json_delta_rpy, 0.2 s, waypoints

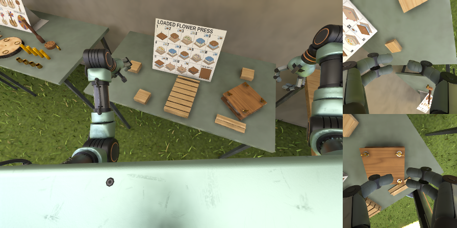R 518 -539 220, 0 0 -100, -86 -51 0, 21, tips 0 -20 130, 12 19 131, -12 18 131. L 634 231 215, 58 -1 -82, -47 82 -34, 24, tips 0 22 129, 12 -20 131, -12 -20 130. Base. Camera 116 -3 743, 45 -1 -89, -3 -100 0

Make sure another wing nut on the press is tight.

{"right": {"position": {"x": 0.4, "y": -0.1, "z": 0.6}, "thumb": {"thumb_x": 0.0, "thumb_y": -0.5, "thumb_z": 0.1}, "index": {"index_x": 0.0, "index_y": 0.3, "index_z": 0.2}, "middle": {"middle_x": 0.0, "middle_y": 0.0, "middle_z": -0.2}}, "left": {"position": {"x": 0.4, "y": 0.0, "z": 1.2}, "rotation": {"roll": 0.0, "pitch": -0.1, "yaw": 0.0}, "grip": 0.20, "thumb": {"thumb_x": 0.0, "thumb_y": -0.1, "thumb_z": 0.0}, "index": {"index_x": 0.0, "index_y": -0.1, "index_z": -0.1}, "middle": {"middle_x": 0.0, "middle_y": -0.3, "middle_z": 0.1}}}
